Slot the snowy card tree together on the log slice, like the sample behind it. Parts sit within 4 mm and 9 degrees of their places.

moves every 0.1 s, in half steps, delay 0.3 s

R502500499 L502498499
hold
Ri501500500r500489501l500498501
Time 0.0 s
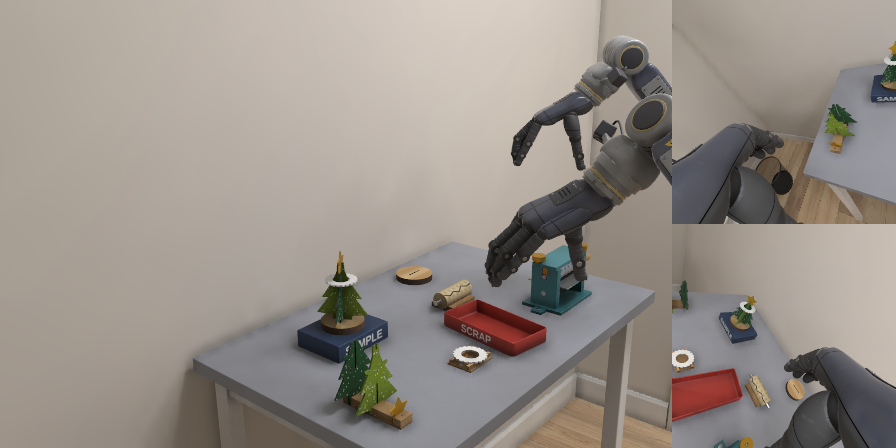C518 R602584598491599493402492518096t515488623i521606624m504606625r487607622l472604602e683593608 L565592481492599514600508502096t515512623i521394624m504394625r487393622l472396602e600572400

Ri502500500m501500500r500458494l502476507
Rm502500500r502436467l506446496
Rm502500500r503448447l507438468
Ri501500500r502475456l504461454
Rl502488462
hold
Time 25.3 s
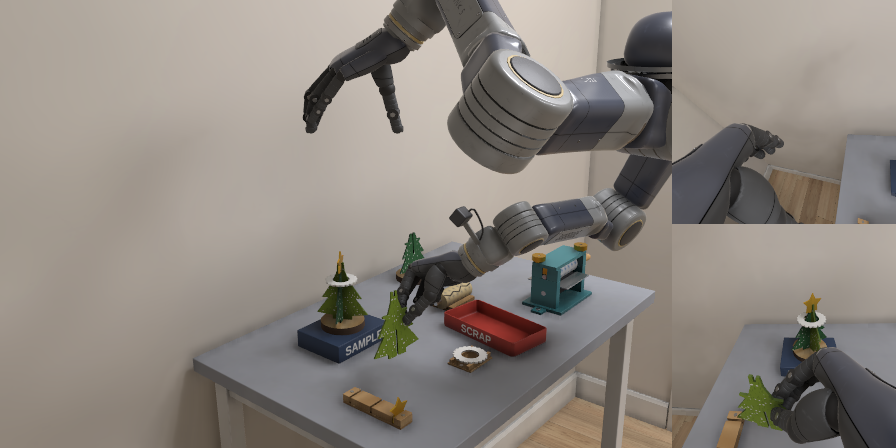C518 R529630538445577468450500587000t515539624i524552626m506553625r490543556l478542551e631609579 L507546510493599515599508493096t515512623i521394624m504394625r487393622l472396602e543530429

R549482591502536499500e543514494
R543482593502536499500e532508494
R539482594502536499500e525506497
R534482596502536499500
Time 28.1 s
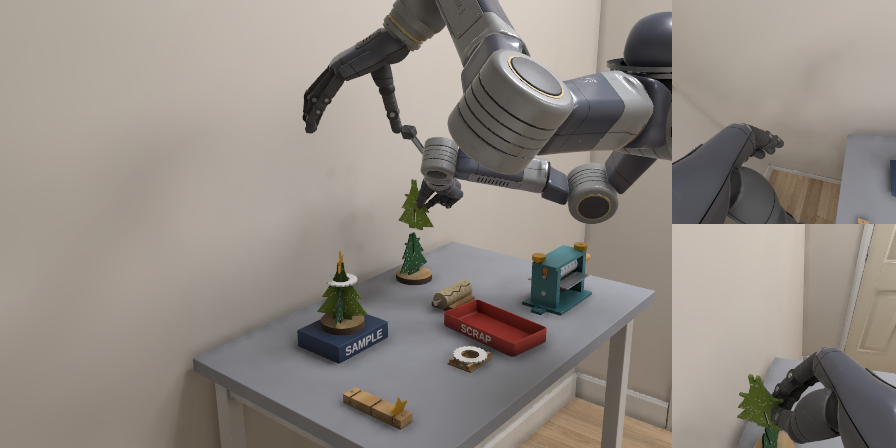C518 R547617648460577550573495568000t515539624i524552626m506553625r490543556l478542551e623599595 L507546510493599515599508493096t515512623i521394624m504394625r487393622l472396602e543530429

R493508505496502500500
R493510505496502500500
R495516504498502501500
R499522503
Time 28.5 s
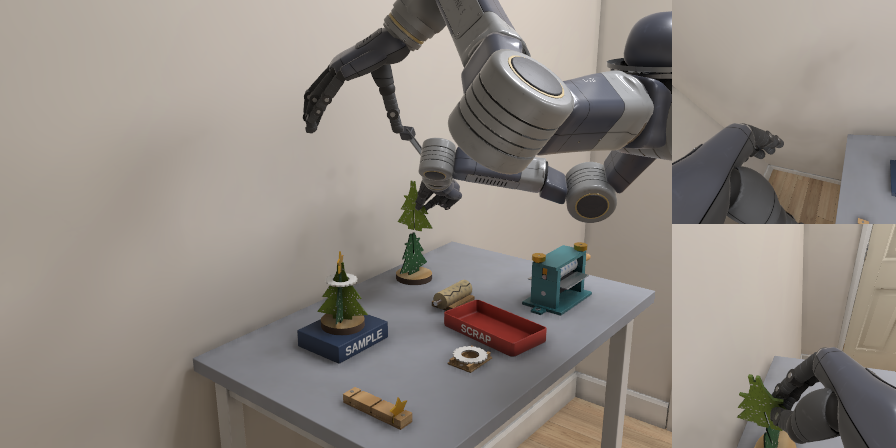C518 R546618649460578548575497567000t515539624i524552626m506553625r490543556l478542551e621598595 L507546510493599515599508493096t515512623i521394624m504394625r487393622l472396602e543530429

R503532501
R506538500
R506536498t500510496
R504530499
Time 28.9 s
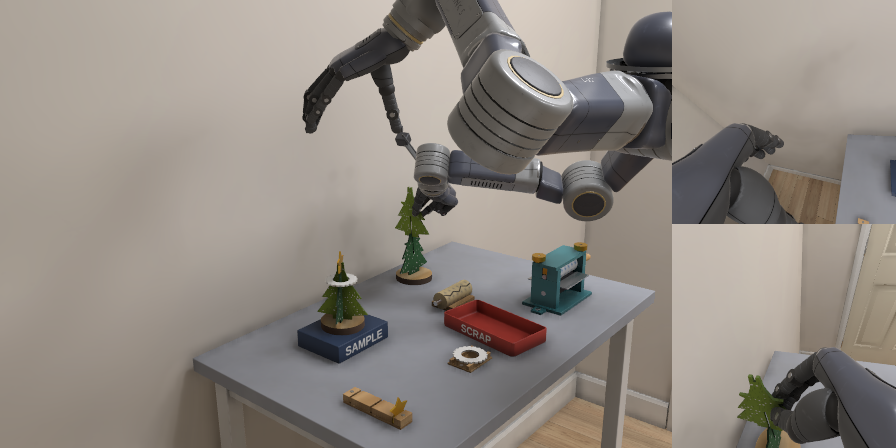C518 R545623649461578548575497566000t515539624i524552626m506553625r490543556l478542551e620598594 L507546510493599515599508493096t515512623i521394624m504394625r487393622l472396602e543530429

hold
R503502501
hold
hold
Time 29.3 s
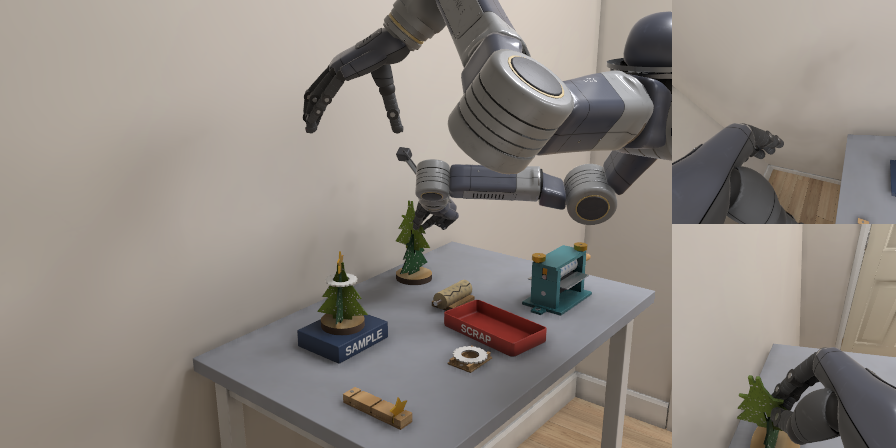C518 R545630649461578548575497566000t515539624i523552626m506553625r490543556l478542551e621599593 L507546510493599515599508493096t515512623i521394624m504394625r487393622l472396602e543530429

R507502495501506504500
R512506491505508507500
R510508492
R506508498501502502500
R503508501
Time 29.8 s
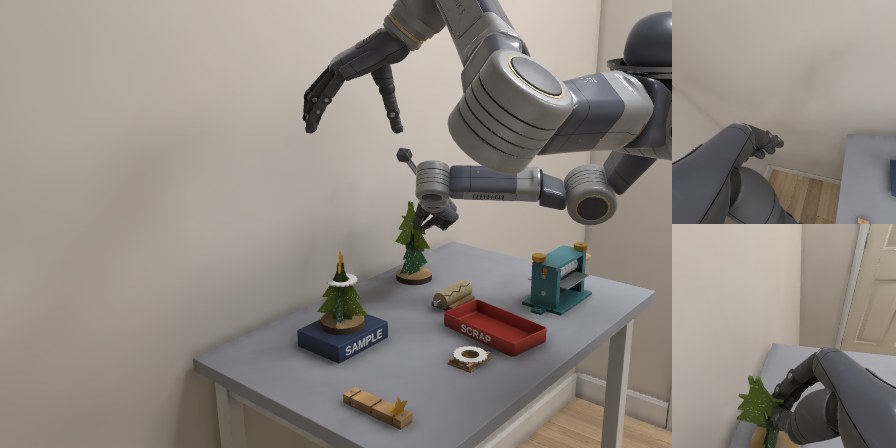C518 R546630648460576551577498564000t515539624i523552626m506553625r490543556l478542551e622600592 L507546510493599515599508493096t515512623i521394624m504394625r487393622l472396602e543530429

R503508501
hold
hold
hold
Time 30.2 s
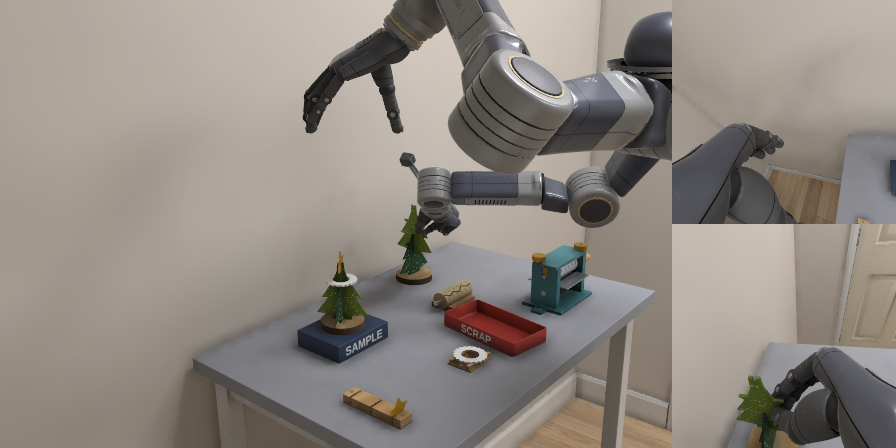C518 R546632648460576552578498563000t515539624i523552626m506553625r490543556l478542551e622600592 L507546510493599515599508493096t515512623i521394624m504394625r487393622l472396602e543530429

R502512499
R503528501
R504536500
R504538500
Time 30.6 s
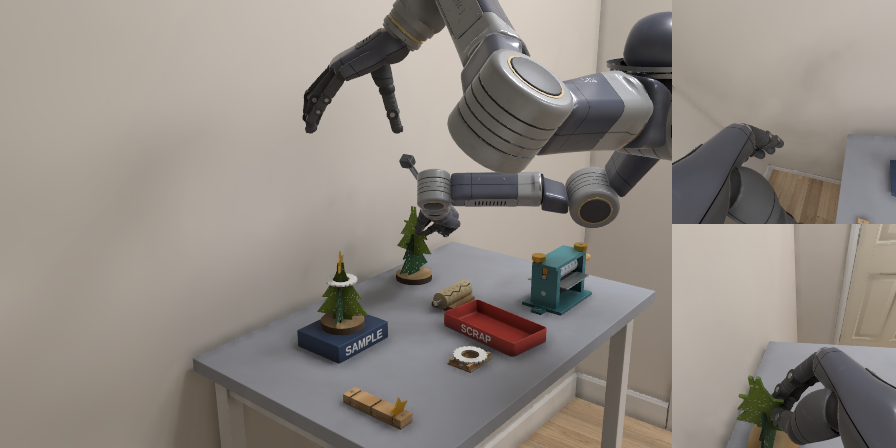C518 R546633648460576552578498563000t515539624i523552626m506553625r490543556l478542551e622600591 L507546510493599515599508493096t515512623i521394624m504394625r487393622l472396602e543530429

R503534501
R502526499
R502512499e496496506
Rt502511497
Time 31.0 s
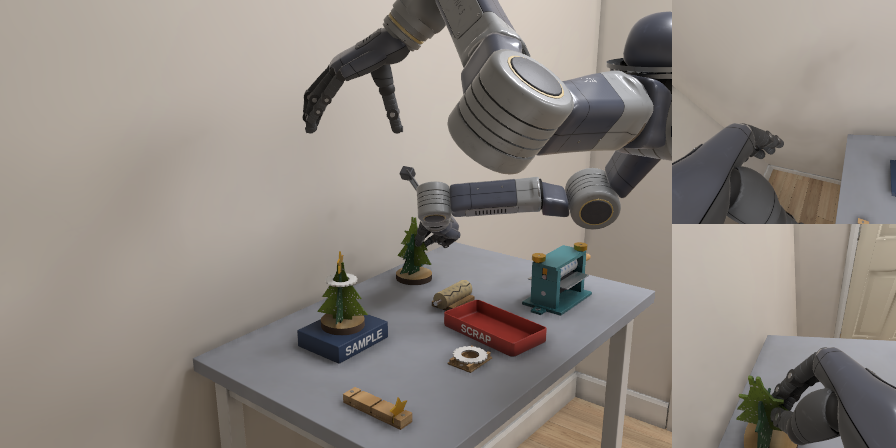C518 R546642648460576552578498563000t515539624i523552626m506553625r490543556l478542551e622601590 L507546510493599515599508493096t515512623i521394624m504394625r487393622l472396602e543530429

hold
hold
Rt501505498i499497498m500498499
Rt500500499i500499500m500499500
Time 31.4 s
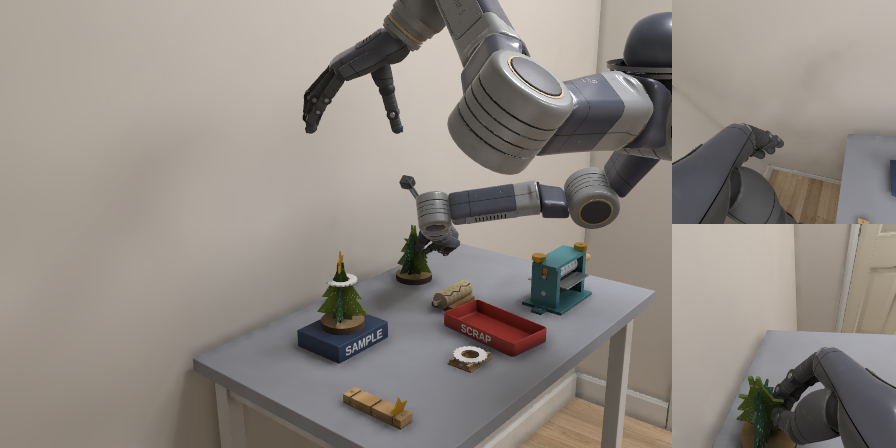C518 R546644648460576552578498563000t515539624i523552626m506553625r490543556l478542551e622600591 L507546510493599515599508493096t515512623i521394624m504394625r487393622l472396602e543530429

Rt500498500i500501500m500501500
Rt500497500i500503500m500503500
Rt500497500i500504500m500505500
Rt500495500i500508500m500506500r500499502l500499501
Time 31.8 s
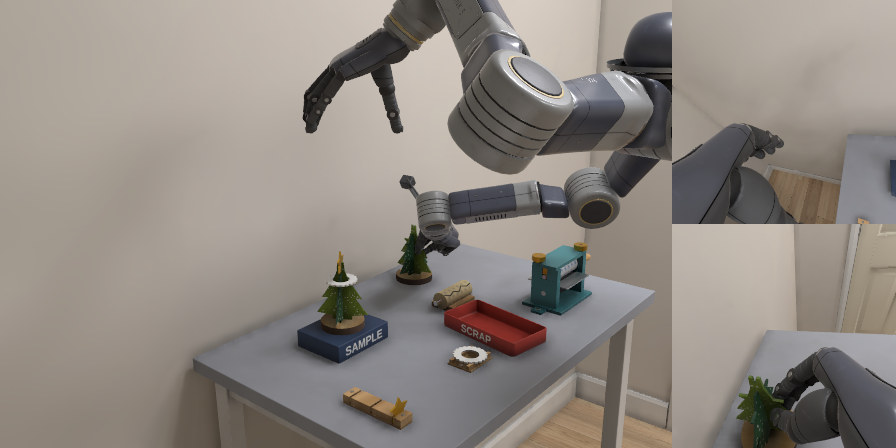C518 R546644648460576552578498563002t515537624i524553626m506554625r490543556l478542551e622600591 L507546510493599515599508493096t515512623i521394624m504394625r487393622l472396602e543530429

Rt500497500i500507500m500505500r500497503l501497503
Rr500498506l500499504
Rr500499504l500499503
Rr500500503l500501504
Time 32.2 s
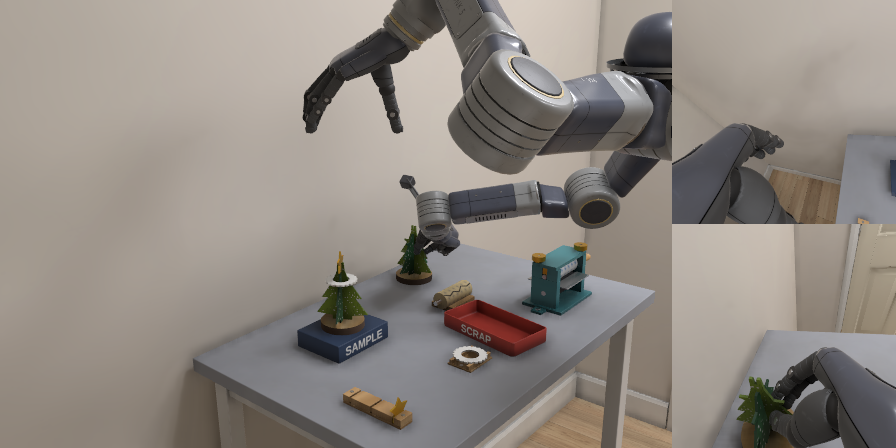C518 R546644648460576552578498563012t515533624i523559625m506560625r490542557l478541552e622600591 L507546510493599515599508493096t515512623i521394624m504394625r487393622l472396602e543530429

R504500500r500500502l501499504
Rr500500502l501499504
Rr500500502
Rr500500502
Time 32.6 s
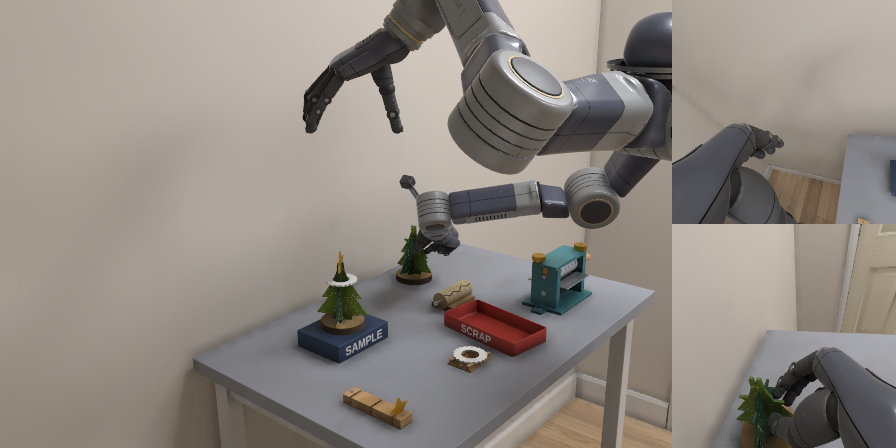C518 R546644648460576552578498563014t515533624i523561625m506561625r490541562l478540556e622600591 L507546510493599515599508493096t515512623i521394624m504394625r487393622l472396602e543530429

Rr500500502
R505492496t500491500i500508500m500509500r500500502
R512480487t500483500i500517500m500517500
R520466475500498500500t500476500i500524500m500523500
R530452462502496499500t500477500i500523500m500523500
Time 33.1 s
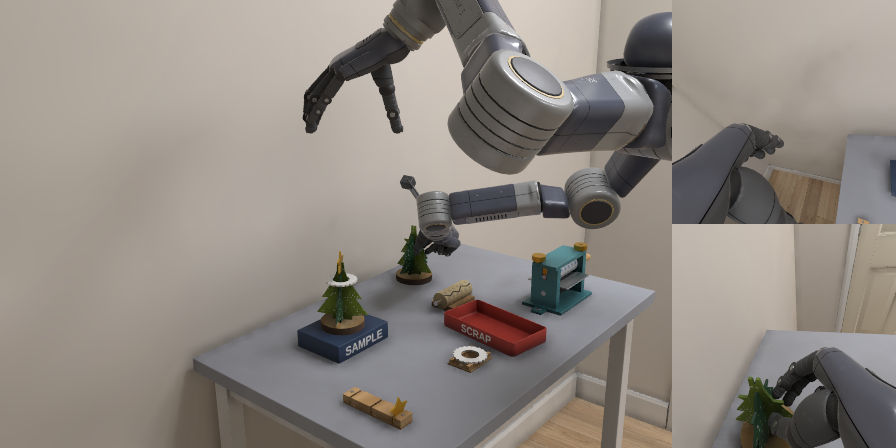C518 R547643648460576552578498563017t515531624i523563625m506563625r490540565l479539559e622601591 L507546510493599515599508493096t515512623i521394624m504394625r487393622l472396602e543530429

R532454451501488497500
R527476442499476498500
R518496441499468496500
R512506444500464496500
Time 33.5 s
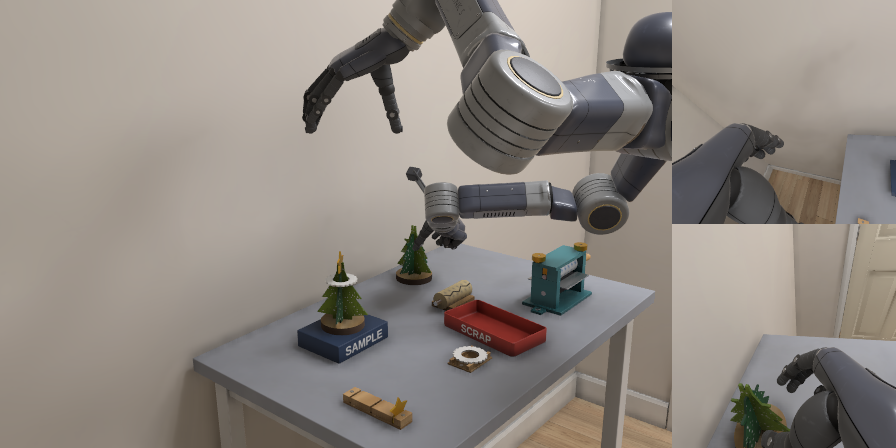C518 R551635641459576551576497565066t515507625i524588626m506587625r490540566l479539559e629606589 L507546510493599515599508493096t515512623i521394624m504394625r487393622l472396602e543530429

R509508447500464496500
R509510447500464496500
R509510447501464497500
R511510446499464498500
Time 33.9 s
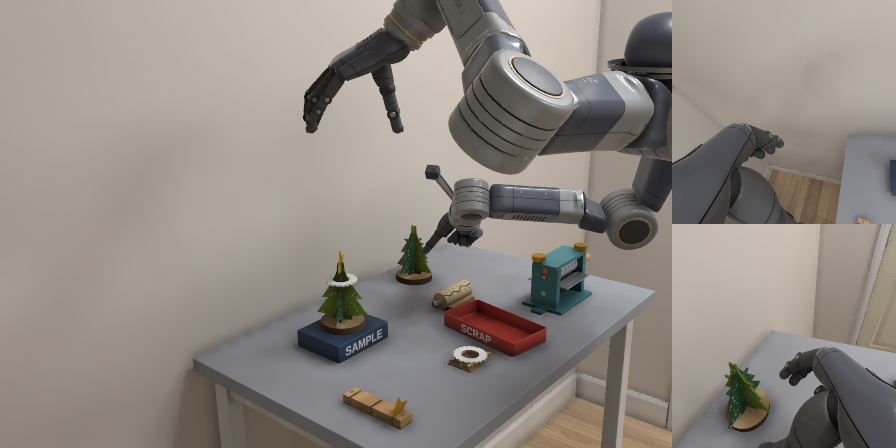C518 R554635628450577539558496582075t515502624i524592626m506592625r490540566l479539559e641612583 L507546510493599515599508493096t515512623i521394624m504394625r487393622l472396602e543530429

R510508449499464496500
R509508447500464496500
R509510447500464496500
R510510449500464496500
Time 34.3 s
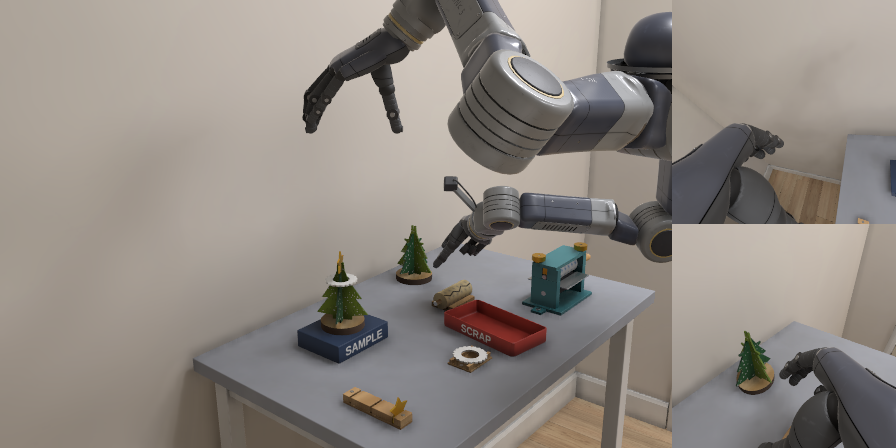C518 R555637615444579524533495594075t515502624i524592626m506592625r490540566l479539559e653615575 L507546510493599515599508493096t515512623i521394624m504394625r487393622l472396602e543530429

R509510447499464496500
R507508448499464498500
R507508448499464498500
R510510449500464496500
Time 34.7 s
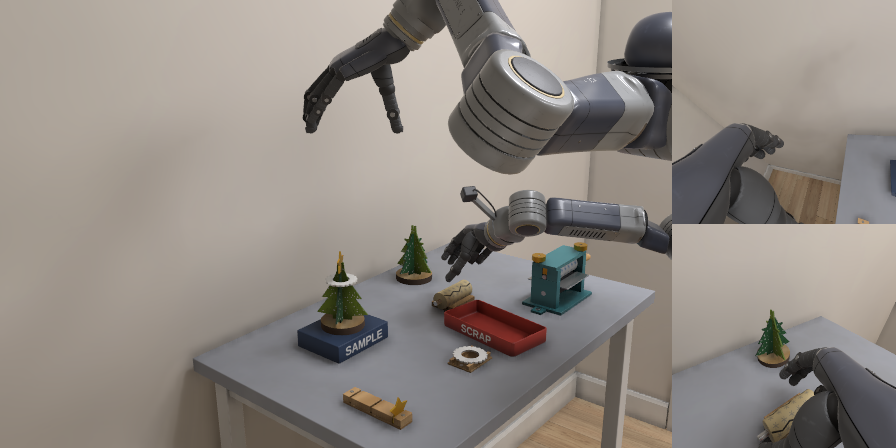C518 R556639603442581508506494600075t515502624i524592626m506592625r490540566l479539559e663616564 L507546510493599515599508493096t515512623i521394624m504394625r487393622l472396602e543530429

R508510450500464496500
R507510448499464496500
R507508448499464496500
R507508448500464496500
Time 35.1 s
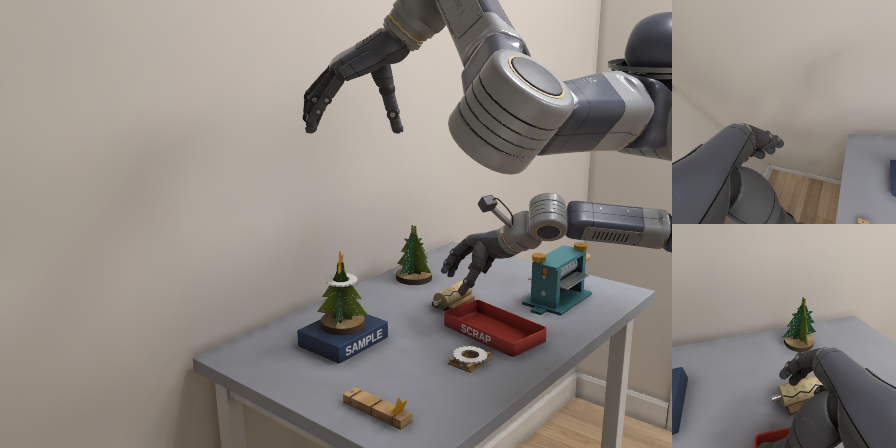C518 R557641591445583493478494597075t515502624i524592626m506592625r490540566l479539559e670615556 L507546510493599515599508493096t515512623i521394624m504394625r487393622l472396602e543530429

R507510446500464496500
R507510446499464496500
R507508446499464496500
R507508448500464496500
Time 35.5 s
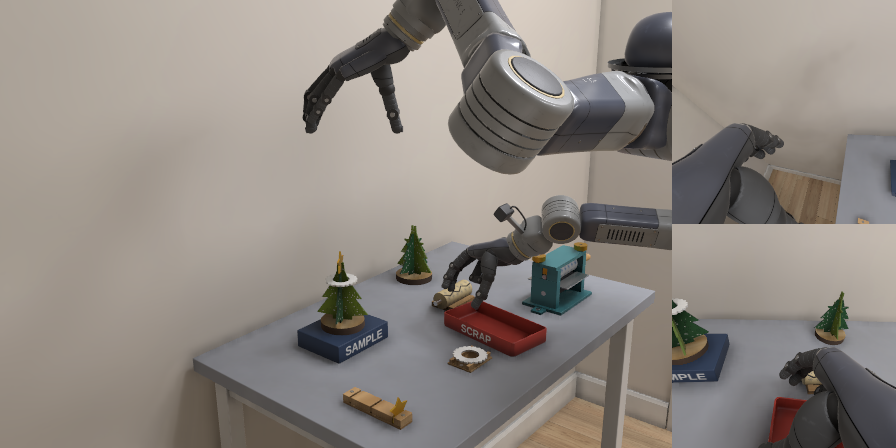C518 R558643578452585478452496588075t515502624i524592626m506592625r490540566l479539559e674614552 L507546510493599515599508493096t515512623i521394624m504394625r487393622l472396602e543530429

R507510448500464496500
R506510450499466496500
R505508459499472498500
R506504472499480498500
